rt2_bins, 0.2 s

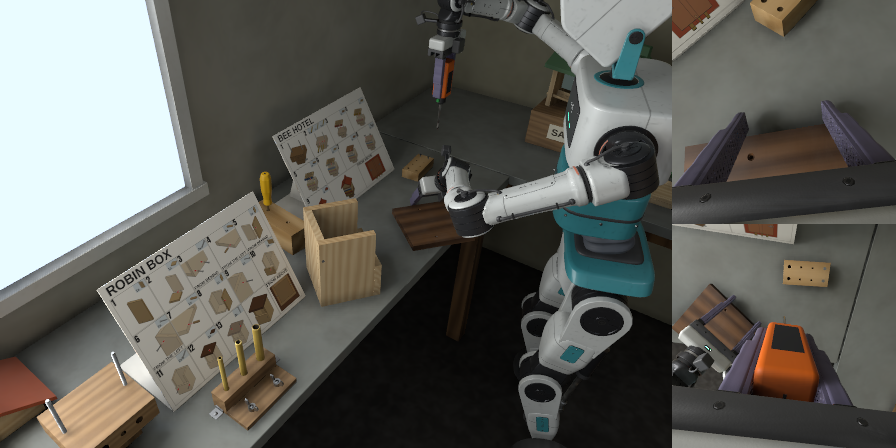R 473 -263 330, 0 0 -100, -36 -93 0, 42. L 465 -143 24, 30 -55 -78, -88 -48 0, 90. Base. Camera 330 1258 985, 24 -76 -61, -96 -29 -1

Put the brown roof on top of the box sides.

0 128 128 128 128 128 128 191 112 137 128 128 128 101 76 128 128 128
